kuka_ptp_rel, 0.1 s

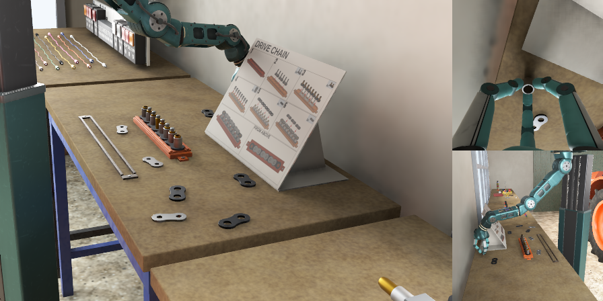R joints 21 41 41 -19 -46 -150, 606 -228 26, 0 0 -100, -74 67 0, 19, tips 0 -17 153, 16 9 153, -15 9 153. Torso joints 743. Base. Camera -903 -1024 551, 81 46 -35, 51 -86 4

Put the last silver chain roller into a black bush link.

PTP_REL {A1 0.00, A2 -0.09, A3 0.21, A4 0.03, A5 -0.10, A6 -0.04}
GRIP(2.6)
